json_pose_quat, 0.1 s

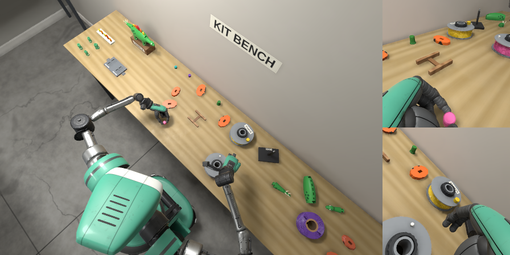R 496 -161 155, 0 0 -100, 98 20 0, 69, tips 15 4 124, 24 89 125, 6 89 125, -10 40 66, -21 39 59. L 459 298 44, -30 -54 -79, -87 49 0, 7, tips 15 -31 124, 16 -63 125, 7 -44 65, -10 -41 58, -22 -40 53. Base. Camera 235 -178 1228, 25 26 -93, 70 -72 -1
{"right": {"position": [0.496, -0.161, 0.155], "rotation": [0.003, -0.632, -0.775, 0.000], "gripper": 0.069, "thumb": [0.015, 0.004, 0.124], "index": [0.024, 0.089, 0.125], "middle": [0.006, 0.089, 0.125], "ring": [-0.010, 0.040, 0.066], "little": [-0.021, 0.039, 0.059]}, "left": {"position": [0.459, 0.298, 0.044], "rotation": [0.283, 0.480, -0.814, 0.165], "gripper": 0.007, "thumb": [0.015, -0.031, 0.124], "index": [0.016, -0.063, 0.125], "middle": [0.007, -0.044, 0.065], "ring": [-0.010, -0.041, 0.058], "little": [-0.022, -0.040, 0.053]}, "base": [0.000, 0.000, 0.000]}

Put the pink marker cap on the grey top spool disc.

{"right": {"position": [0.503, -0.170, 0.162], "little": [-0.021, 0.040, 0.059]}, "left": {"position": [0.462, 0.280, 0.051], "gripper": 0.000, "thumb": [0.016, -0.038, 0.122], "index": [0.016, -0.057, 0.123], "little": [-0.021, -0.040, 0.054]}}
